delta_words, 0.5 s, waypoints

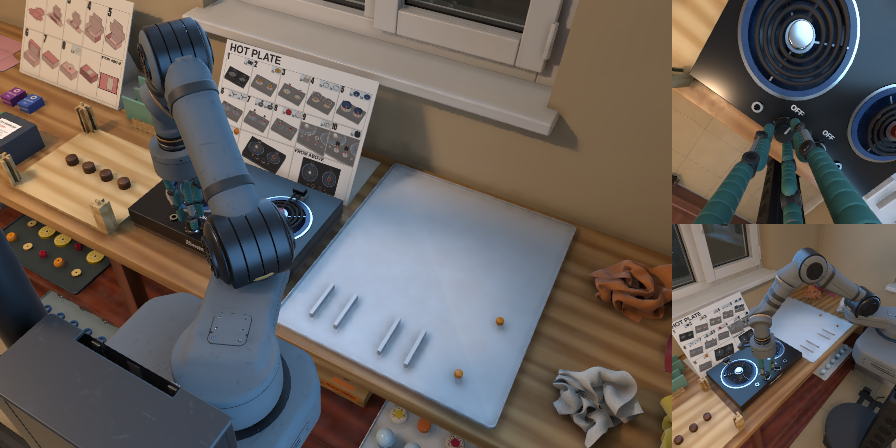R -304 886 920, -1 100 0, 62 0 78, 30. Base. Camera 982, 0 70 71, 100 -1 0

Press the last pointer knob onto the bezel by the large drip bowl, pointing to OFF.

R down 7 close 9
